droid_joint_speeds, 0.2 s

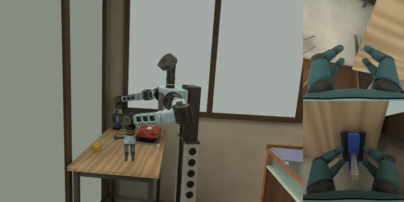R joints 34 77 -42 63 83 -77 -5, 413 -625 872, 2 -2 -100, 97 -22 3, 44, tips 18 -30 131, 19 30 131, -19 30 131, -19 -30 131. L joints 103 90 -117 125 -98 78 -54, 358 356 917, 1 0 -100, 0 -100 0, 45, tips 18 30 131, 19 -31 131, -19 -31 131, -19 31 131. Torso joints 721. Base. Camera 448 1626 1450, -16 -97 -16, -99 15 4

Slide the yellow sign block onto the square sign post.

[0.22, 0.16, 0.14, 0.43, -0.01, -0.48, 0.28, 0.60, 0.000, 0.000, 0.000, 0.000, 0.000, 0.000, 0.000, 0.000, 0.000, 0.000, 0.000, 0.000, 0.00, 0.00, 0.00, 0.00, 0.00, 0.00, 0.00, 0.60, 0.000, 0.000, 0.000, 0.000, 0.000, 0.000, 0.000, 0.000, 0.000, 0.000, 0.000, 0.000, 0.000, 0.000, 0.000, 0.00]
